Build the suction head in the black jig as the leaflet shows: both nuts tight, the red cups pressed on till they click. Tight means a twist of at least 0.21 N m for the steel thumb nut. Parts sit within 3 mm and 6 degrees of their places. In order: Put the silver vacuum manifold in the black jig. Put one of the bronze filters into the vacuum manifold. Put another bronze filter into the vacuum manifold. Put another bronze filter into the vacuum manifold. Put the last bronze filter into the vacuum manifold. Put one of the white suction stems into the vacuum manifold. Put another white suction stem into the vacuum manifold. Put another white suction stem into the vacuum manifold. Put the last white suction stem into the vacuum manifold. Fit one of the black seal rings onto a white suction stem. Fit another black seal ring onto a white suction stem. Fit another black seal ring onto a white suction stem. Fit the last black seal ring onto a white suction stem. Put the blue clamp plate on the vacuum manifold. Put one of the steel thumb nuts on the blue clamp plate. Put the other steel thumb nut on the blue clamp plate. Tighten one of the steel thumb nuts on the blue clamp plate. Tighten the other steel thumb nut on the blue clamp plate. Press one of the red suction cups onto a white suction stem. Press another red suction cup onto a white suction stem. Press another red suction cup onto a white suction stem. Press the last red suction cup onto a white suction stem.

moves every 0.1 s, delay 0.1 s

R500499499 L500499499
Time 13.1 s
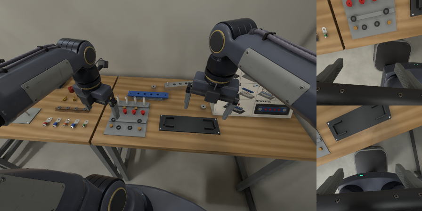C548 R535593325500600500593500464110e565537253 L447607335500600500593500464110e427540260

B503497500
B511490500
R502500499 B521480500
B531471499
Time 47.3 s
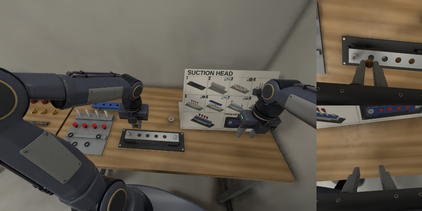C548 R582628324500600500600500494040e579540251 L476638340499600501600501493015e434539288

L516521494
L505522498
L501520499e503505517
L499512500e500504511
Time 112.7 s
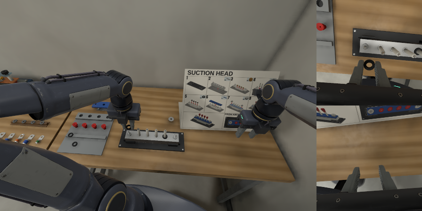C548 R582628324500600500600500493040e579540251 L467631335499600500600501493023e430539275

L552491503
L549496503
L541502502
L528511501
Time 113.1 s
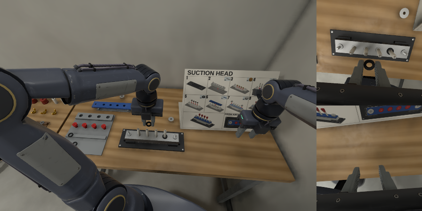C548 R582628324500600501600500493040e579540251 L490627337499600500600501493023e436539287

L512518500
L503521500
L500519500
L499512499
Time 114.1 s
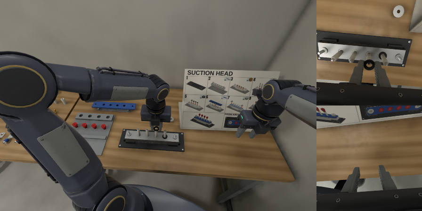C548 R582628324500600500600500494040e579540251 L496637337500600500600500493023e442539296

L499499499
hold
L499500499
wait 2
L499504499
L499510499
L500515499
L500517499
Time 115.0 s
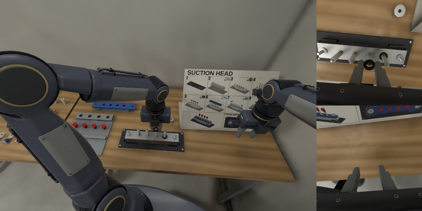C548 R582628324500600500600500494040e579540251 L495639337500600500600500493023e442540297

L500522499
L499526499
L500523499
L500516499
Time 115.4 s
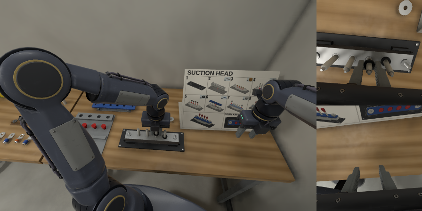C548 R582628324500600500600500494040e579540251 L495648337500600500600500493023e445541301

L500508499
hold
hold
L499500499500500500514
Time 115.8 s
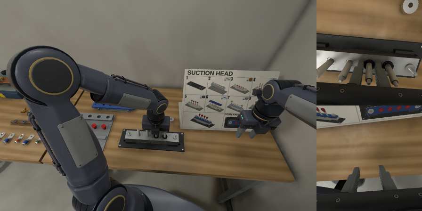C548 R582629324500600500600500494040e579540251 L495652337500600500600500493023e447542304

L499500499500500500506
hold
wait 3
L500498499
L500486499
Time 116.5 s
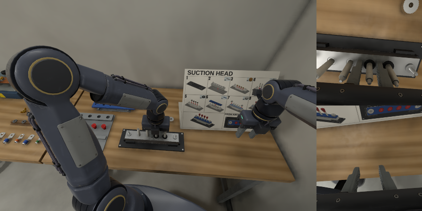C548 R582628324500600500600500494040e579540251 L495652337500600500600500493029e447542304

L500472500
L500460500
L498458499
L489464498
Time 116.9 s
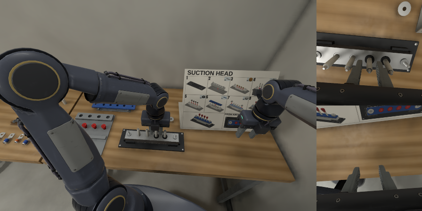C548 R582628324500600500600500494040e579540251 L495645337500600500600500493029e443540298

L477477497500500500504
L461488497
L451496496
L446500496
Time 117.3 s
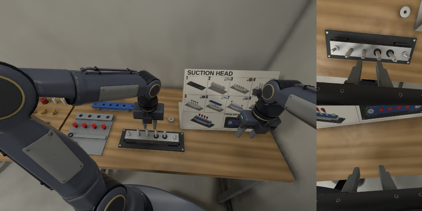C548 R582628324500600500600500494040e579540251 L489632337500600500600500493029e436539288

L445503496
L445505496
L445507496
L444508496
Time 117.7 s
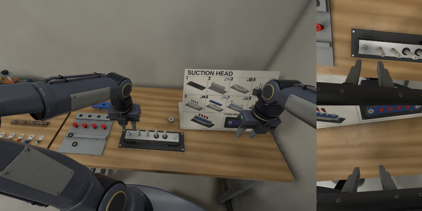C548 R582628324500600500600500494040e579540251 L464633335501600500600500493033e430539275

L446508496
L445509496
L445510496
L446512496
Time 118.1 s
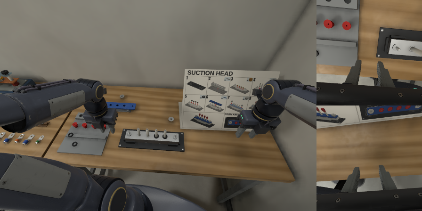C548 R582628324500600500600500494040e579540251 L442637334501600500600499493033e429539267

L446513496
L446514496
L448515497
L450518497
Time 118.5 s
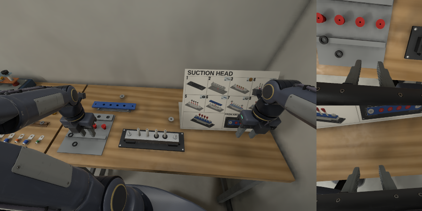C548 R582628324500600500600500494040e579540251 L420642333501600500600499493033e431538270

L455520497
L466519497
L479516498
L490510498
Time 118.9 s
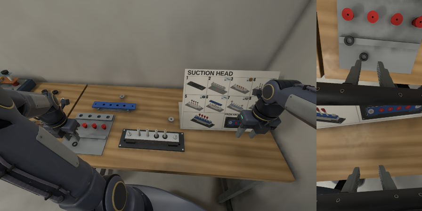C548 R582628324500600500600500494040e579540251 L402650332500600500600500493033e432539282

hold
hold
hold
hold
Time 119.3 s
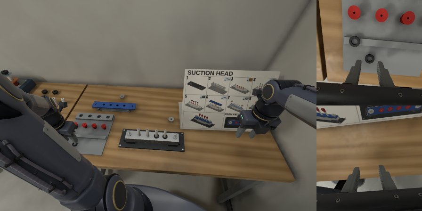C548 R582628324500600500600500493040e579540251 L399653331500600500600500493033e431540286

hold
L501508500
L501516500
L500519499
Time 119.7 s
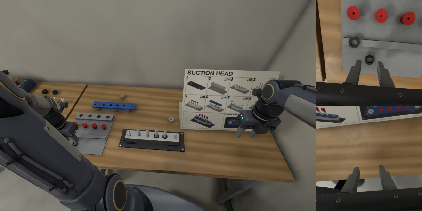C548 R582628324500600500600500494040e579540251 L399655332500600500600500493033e431540287

L500515498
L500508499
L500503499
hold
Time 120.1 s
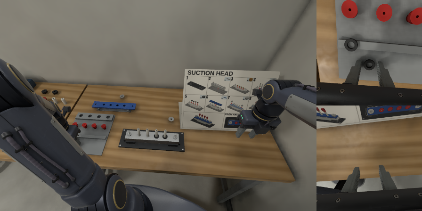C548 R582628324500600500600500493040e579540251 L399661332500600500600500493033e431542293

hold
L500499499500500500467
hold
hold
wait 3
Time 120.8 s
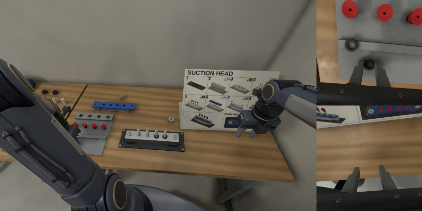C548 R582628324500600500600500494040e579540251 L399661332500600500600500493023e431542293

L501497499
L502486499
L506475500
L519469500
L533469501
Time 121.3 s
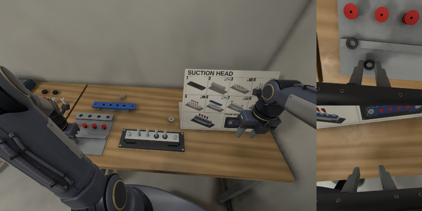C548 R582628324500600500600500494040e579540251 L400656332500600500600500493023e432540287

L544472502
L550474503
L552477503
L552479503
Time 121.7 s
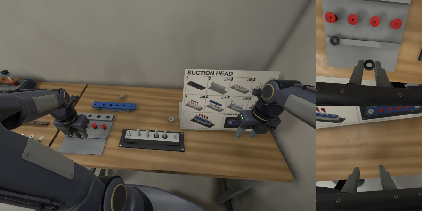C548 R582628324500600500600500494040e579540251 L416644333499600500600501493023e431538272

L554480503
L554482503
L554483503
L554484503
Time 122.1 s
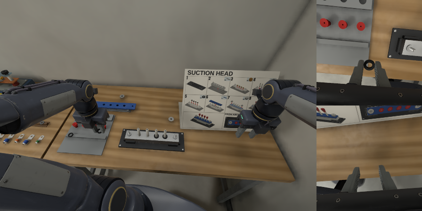C548 R582628324500600500600500493040e579540251 L435636334499600500600501493023e429539267

L556484504
L556486503
L555489503
L554491503
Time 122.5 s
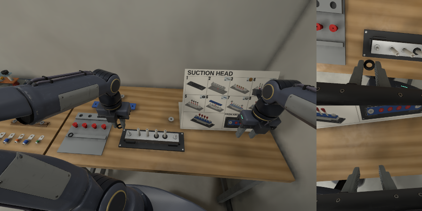C548 R582628324500600500600500494040e579540251 L460629336499600500600501493023e429539272

L552495503
L545501503
L531510502
L516518500
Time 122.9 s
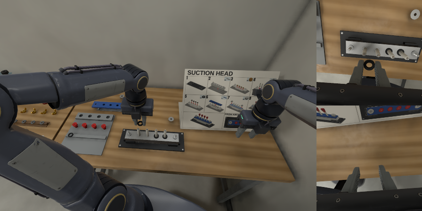C548 R582628324500600500600500493040e579540251 L479627338499600500600501493023e434539284

L505522499
L500520499
L499512500
hold
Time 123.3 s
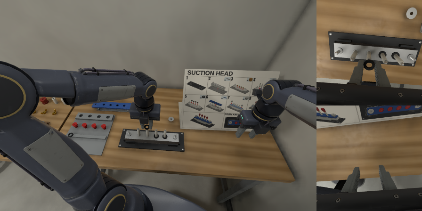C548 R582628324500600501600500494040e579540251 L486635338500600500600500493023e437539290

hold
L500499499
L500500499
L500504498
L500509498
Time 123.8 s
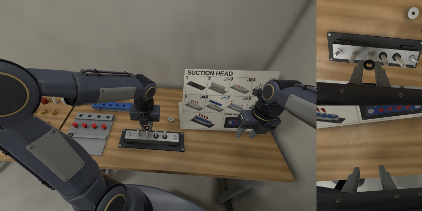C548 R582628324500600500600500494040e579540251 L485637338500600500600500493023e437539290

L500514498
L499518499
L499523499
L500527499
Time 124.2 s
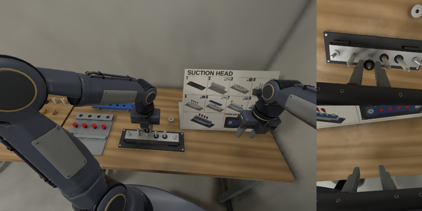C548 R582628324500600500600500494040e579540251 L486641338500600500600500493023e439539293

L500523499
L500516499
L499507499
hold
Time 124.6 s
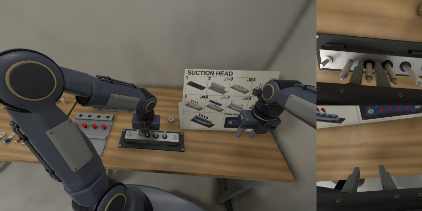C548 R582628324500600500600500494040e579540251 L486652338500600500600500493023e442541299

hold
hold
L500500499500500500515
L500500499500500500506
hold
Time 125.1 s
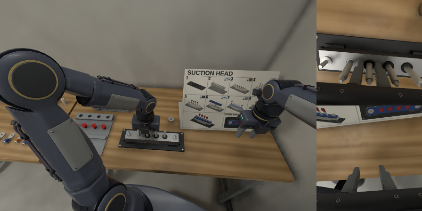C548 R582628324500600500600500494040e579540251 L485652338500600500600500493023e442541299

hold
L500491499
L500477499
L500463499
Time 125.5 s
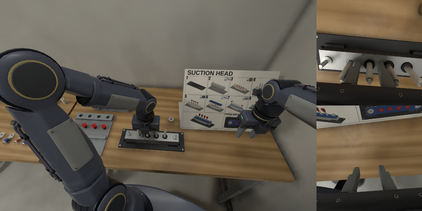C548 R582628324500600500600500494040e579540251 L485652338500600500600500493035e442541299

L500456499
L492460500
L479474500
L463488501500500500504
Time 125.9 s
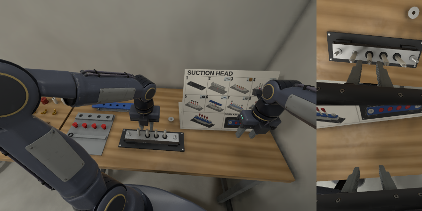C548 R582628324500600500600500494040e579540251 L484635338500600500600500493029e436539289

L450499502
L443506502
L440510502
L442511502
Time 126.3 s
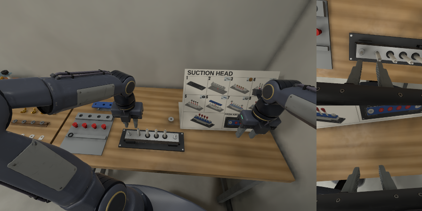C548 R582628324500600500600500494040e579540251 L466634339500600500600500493029e431539279

L442512502
L442513502
L442514502
L442514503
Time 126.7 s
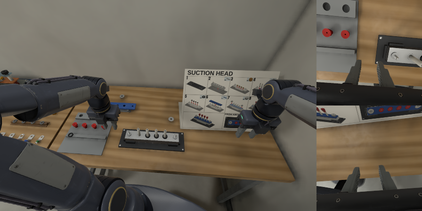C548 R582628324500600500600500494040e579540251 L443639340501600500600499493033e430539274

L443514502
L442514502
L442514502
L443513503
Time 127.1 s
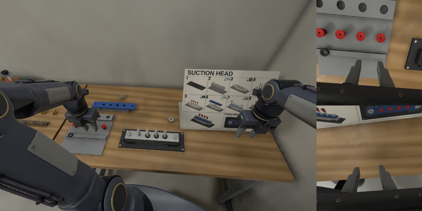C548 R582628324500600500600500494040e579540251 L419645341501600500600499493033e432539280

L444512502
L450509501
L463506501
L478503500
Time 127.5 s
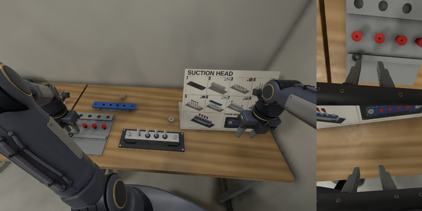C548 R582628324500600501600500494040e579540251 L396650342501600500600499493033e430542292

L490501500
hold
hold
hold
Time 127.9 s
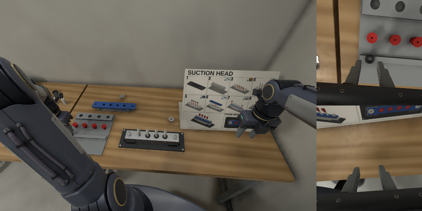C548 R582628324500600500600500494040e579540251 L390651343500600500600500493033e429543296

hold
hold
hold
L501499499
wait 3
L500508499
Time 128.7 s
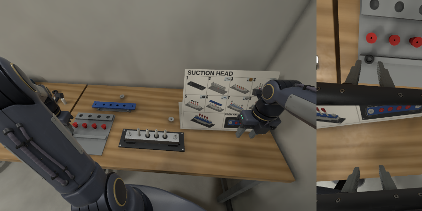C548 R582628324500600500600500494040e579540251 L391651343500600500600500493033e429543295

L500516498
L501518498
L500514499
L500508499
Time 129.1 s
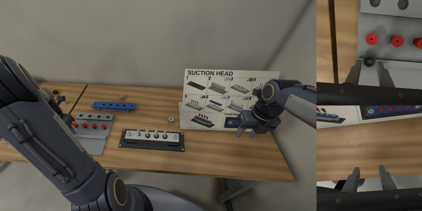C548 R582628324500600500600500494040e579540251 L391656343500600500600500493033e429545298

hold
hold
L501499499500500500467
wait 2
L500499499
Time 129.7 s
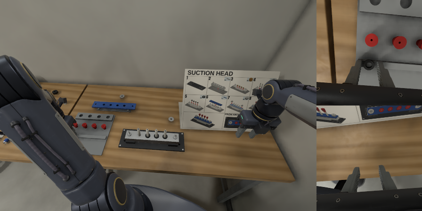C548 R582628324500600500600500494040e579540251 L391658343500600500600500493033e428545300

hold
hold
L500497499
L502487499
